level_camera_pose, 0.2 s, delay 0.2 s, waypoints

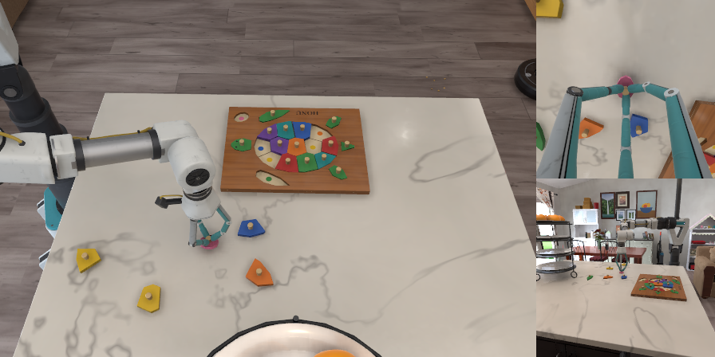R -150 981 552, 0 100 0, 41 0 91, 7, tips 0 -10 197, 8 6 198, -8 6 198. Base. Camera 1013, 0 80 60, 100 0 0
R462745388500600500541500591007t500500500i500500500m500500500 B500500500

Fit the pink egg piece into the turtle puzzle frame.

R465734404500600500540500592037t500526489i466479480m534479480 B500499500
